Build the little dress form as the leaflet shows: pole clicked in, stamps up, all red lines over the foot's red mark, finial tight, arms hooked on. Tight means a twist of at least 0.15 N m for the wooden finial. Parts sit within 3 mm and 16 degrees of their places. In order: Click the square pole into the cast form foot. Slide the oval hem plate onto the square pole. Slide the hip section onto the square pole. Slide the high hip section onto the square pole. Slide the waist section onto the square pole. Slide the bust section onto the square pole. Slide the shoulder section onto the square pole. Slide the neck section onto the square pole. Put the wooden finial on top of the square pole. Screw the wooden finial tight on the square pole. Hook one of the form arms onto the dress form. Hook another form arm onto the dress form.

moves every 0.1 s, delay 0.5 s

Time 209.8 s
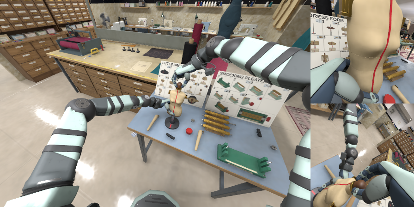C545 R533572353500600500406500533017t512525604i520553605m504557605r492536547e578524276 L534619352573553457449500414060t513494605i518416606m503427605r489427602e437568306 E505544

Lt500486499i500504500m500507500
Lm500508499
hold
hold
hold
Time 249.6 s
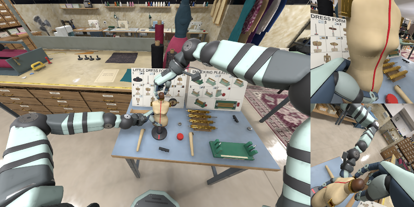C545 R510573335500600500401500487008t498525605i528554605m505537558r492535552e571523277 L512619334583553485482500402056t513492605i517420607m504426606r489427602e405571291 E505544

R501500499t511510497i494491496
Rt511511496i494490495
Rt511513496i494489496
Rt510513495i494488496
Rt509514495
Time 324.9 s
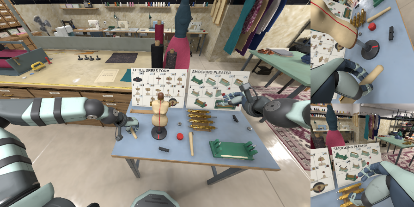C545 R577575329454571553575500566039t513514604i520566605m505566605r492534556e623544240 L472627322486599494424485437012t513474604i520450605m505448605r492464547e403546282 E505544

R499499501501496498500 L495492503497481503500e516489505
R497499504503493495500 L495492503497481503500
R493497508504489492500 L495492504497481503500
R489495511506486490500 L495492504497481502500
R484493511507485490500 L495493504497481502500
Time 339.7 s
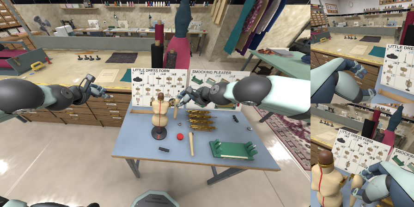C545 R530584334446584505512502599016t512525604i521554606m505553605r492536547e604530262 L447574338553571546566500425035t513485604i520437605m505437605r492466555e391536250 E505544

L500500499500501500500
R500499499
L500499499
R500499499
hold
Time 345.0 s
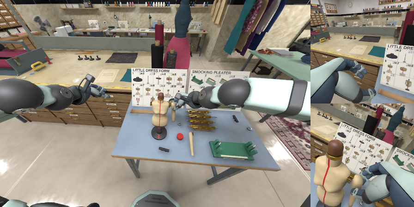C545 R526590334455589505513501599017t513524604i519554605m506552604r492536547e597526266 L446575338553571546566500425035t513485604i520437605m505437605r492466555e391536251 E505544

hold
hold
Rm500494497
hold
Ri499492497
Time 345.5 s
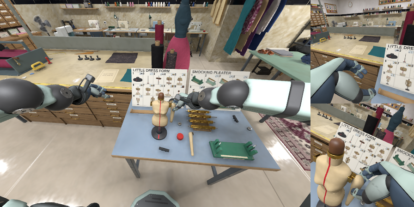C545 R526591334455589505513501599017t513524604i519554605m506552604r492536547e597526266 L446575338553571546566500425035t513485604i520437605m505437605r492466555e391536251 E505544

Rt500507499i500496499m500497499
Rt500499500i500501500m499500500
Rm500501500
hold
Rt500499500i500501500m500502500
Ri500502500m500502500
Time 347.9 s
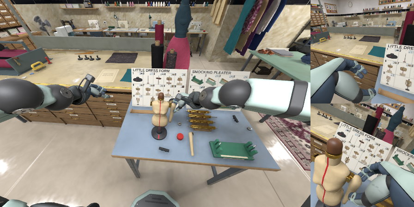C545 R528590334455589505513501599038t513514604i520564605m505565605r492534555e598526265 L446575338553571546566500425035t513485604i520437605m505437605r492466555e391536251 E505544

R514517486500482495500
R512518486501482495500
R511519486501482495500
R512519487501482495500
R512518487502482495500
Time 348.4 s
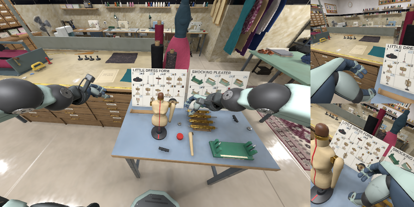C544 R543590328458591500500501600038t513514604i520564605m505565605r492534555e610532256 L446574338553571546566500425035t513485604i520437605m505437605r492466555e391536251 E505544

R511519487502482495500
R511520487502482495500
R511520488503482495500
R510520488503482495500
R510520487503482496500
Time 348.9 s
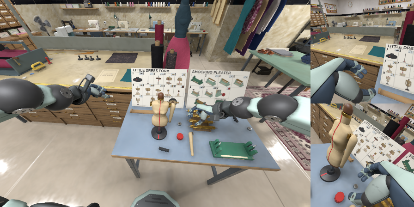C545 R550600321468594489468501595038t513514604i520564605m505565605r492534555e618541252 L446574338553571546566500425035t513485604i520437605m505437605r492466555e391536251 E505544

R510520487503483496500e505512499
R510520488504482496500
R510520488504482496500
R509520489504482496500
R509520489504482497500
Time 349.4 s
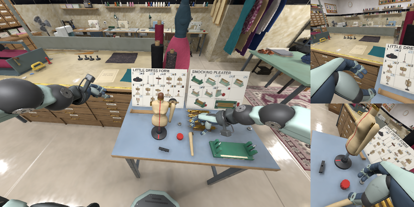C545 R556611315481597485439500579038t513514604i520564605m505565605r492534555e622546250 L446574338553571546566500425035t513485604i520437605m505437605r492466555e391536251 E505544

R509520489505482497500
R508520489505482498500
R507519489505482498500
R507517490505482498500
R507515492505483498500
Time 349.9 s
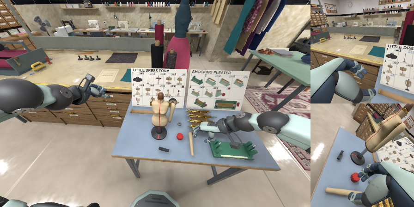C545 R561622309492599487417500555038t513514604i520564605m505565605r492534555e624551249 L446574338553571546566500425035t513485604i520437605m505437605r492466555e391536251 E505544

R505513493505483498500
R503509494504486499500
R502505496503490500500
R501502498502494500500
hold
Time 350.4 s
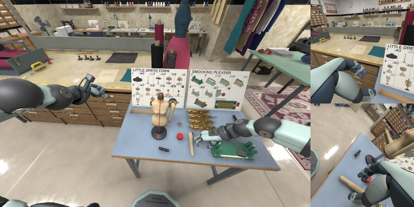C545 R565632304498600495403500526038t513514604i520564605m505565605r492534555e625554250 L446574338553571546566500425035t513485604i520437605m505437605r492466555e391536251 E505544

R500499499
hold
hold
R496503502t500501500
R488509508t500507499i500497500m500497499r500500499
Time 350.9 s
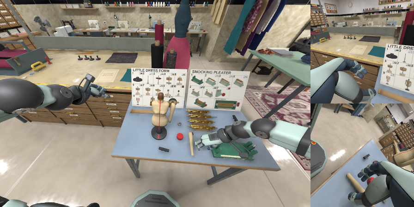C545 R567636303500600500400500506038t513514604i520564605m505565605r492534555e624553252 L446574338553571546566500425035t513485604i520437605m505437605r492466555e391536251 E505544

R482514512t500502500i500499500m500499500r500500501
R480516514t500504500i500498500m500498500r500499500
R483517512500500500500t500498500i500500501r500500501
R489519507t500498500
R495519502e496511513
R499517500i500500499e498512509
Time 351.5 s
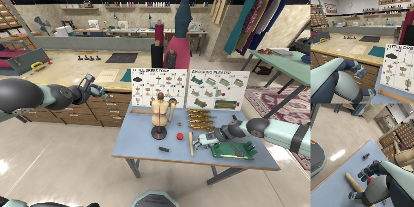C544 R564638305500600500400500506033t513518604i520563605m505563605r492534555e622553256 L446574338553571546566500425035t513485604i520437605m505437605r492466555e391536251 E505544

R500514500m500501500e499509506
R500511499
R500506499
hold
hold
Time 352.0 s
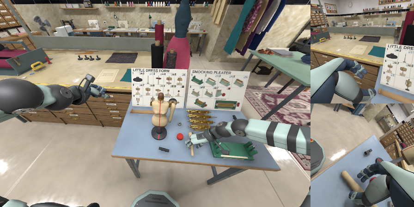C545 R558648310500600500400500506033t513516604i520563606m505562605r492534556e617556267 L446575338553571546566500425035t513485604i520437605m505437605r492466555e391536251 E505544

hold
R501502499
Rt500503500i500499500m500499500r500500499
R501503499t500508499i500497500m500497499r500500498
R500500499t500512498i500495499m500495499r500500497
hold
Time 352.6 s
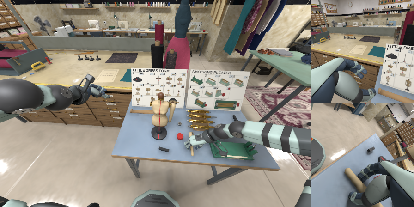C545 R558652310500600500400500506035t513516604i520563605m505563605r492534556e617559269 L446575338553571546566500425035t513485604i520437605m505437605r492466555e391536251 E505544

Ri500496500m500497500r500500498
Rr500500498
Rr500500498
Rr500500498
Rt499489502i500506501m500505501r500500504
Rt499488502i500508501
Ri500508501
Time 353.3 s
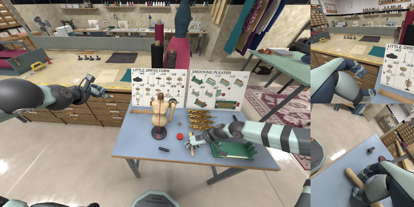C545 R558652310500600500400500506019t513527602i520558604m505558604r492534553e616559269 L446575338553571546566500425035t513485604i520437605m505437605r492466555e391536251 E505544

R501500498t500502500i500499500m500497500
Rt500506500i500495500
R500500499500500499500t500505500m500495500
R500500499t500504500i500495500m500496500
Rt500503500i500494500m500496500
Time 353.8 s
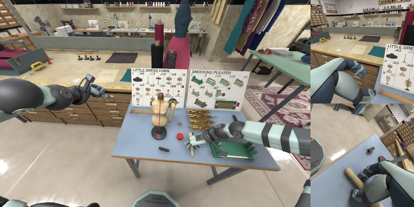C545 R558652310500600500400500506028t512520604i520560605m505561605r492534554e616559269 L446574338553571546566500425035t513485604i520437605m505437605r492466555e391536251 E505544

Ri500494500m500495500
Rt500503500i500494499m500495500
Rt500503500i500494499m500495500
Rt500499500i500496500m500499500
Rt501506498i499497499m500498498r500500499
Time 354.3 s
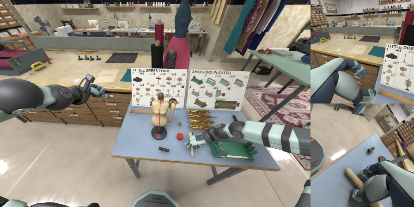C545 R558651310500600500400500506022t512523604i520558606m505557605r492534555e616558269 L446575338553571546566500425035t513485604i520437605m505437605r492466555e391536251 E505544

Rt502514496i499495498m500495497r500500497
Rt502519494i499493497m500493497
Rt502517494
Ri499491497m499492497r500500498
Rr500500498
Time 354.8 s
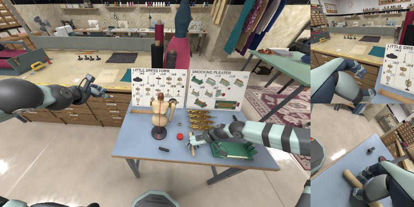C545 R558651310501600500400501506015t512524604i520551606m505552605r492534555e616558269 L446575338553571546566500425035t513485604i520437605m505437605r492466555e391536251 E505544

Rm499491497r500500498
Rr500500498
hold
Rr500500498
hold
hold
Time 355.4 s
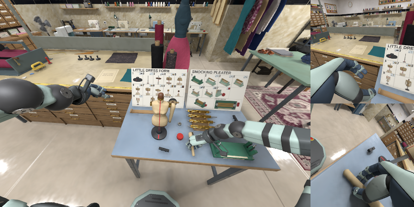C545 R558652310501600500400501506012t513527604i520551605m505551605r492534551e616558269 L446575338553571546566500425035t513485604i520437605m505437605r492466555e391536251 E505544

R500490499r500501499 L503495502499504499500t500502500i499498500m500498500e498506504
R499479499 L507490506498508498500e496510508
R496466501 L512481511497512498500i500498500e500506513
R493456502 L517474515496515499500e507499518
R490450502502500500500t501516494m500492496r500501499 L521472517495517499500e512493520
R487447502504500501500 L522473515495517500500e516488519
R485447503505501501500 L519477511494517501500
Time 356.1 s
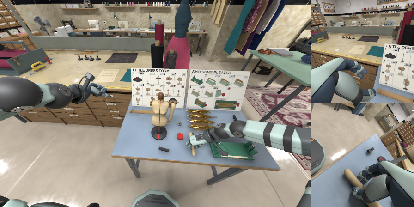C545 R558649310501600500400501506012t513527604i520551605m505551605r492535548e616558268 L447573339555571543563498422037t513485604i520436605m505436605r492466555e390537251 E505544

R484446503506501501500 L517481507494517502500
R482447502508501501500 L515485505494516503500
R480448501508501501500 L513489503494516503500
R479449501509502501500 L513492503493516504500
R478450500510502501500 L514493505492516505500
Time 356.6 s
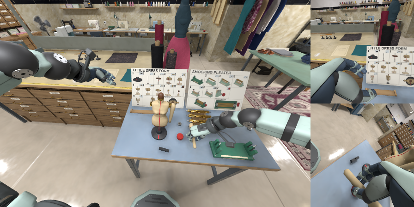C545 R553625311500600504400499507012t513526604i520551605m505551605r492536547e617548261 L457561346565573520539490408039t513486604i520435605m505435605r492466555e394536259 E505544

R476452499512502501500e493484491 L516493509492515506500
R474453498513502501500e491484493 L518493514493514507500
R471457496514502501500 L520493518493513507500
R468462495516502500500 L520492521493512506500
R464468496517503500500 L518492519495510505500
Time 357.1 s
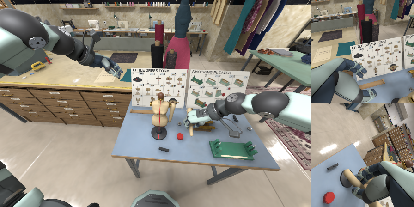C545 R543598313499598518400497509012t513526604i520551605m505551605r492536547e615538254 L465555348562578491511479403039t513486604i520435605m505435605r492466555e405528267 E505544

R462474497518503500500e481483506 L514493513497507504500
R460481499519503500500e477484512 L506496506
R459488504519503500500
R457495511518503499500 L498499498
R457501517517503498500
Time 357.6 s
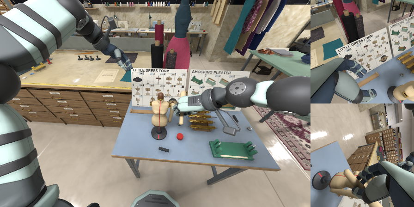C545 R526574313499589545401493513012t513526604i520551605m505551605r492536547e607525249 L474551358547581465490465407039t513486604i520435605m505435605r492466555e438521283 E505544

R460506525516503498500
R463510532515502498500
R466513537514502498500
R469515539513502498500
R472515539512502497500
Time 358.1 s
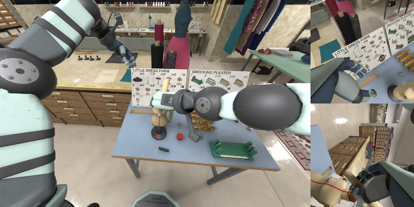C545 R507569317503572570402490515012t513526604i520551605m505551605r492536547e594517254 L476550359545581463488464408039t513486604i520435605m505435605r492466555e444523286 E505544

R475514537512501497500
R480512529510501498500
R488508520508501498500
R495503510
R500500502502500500500
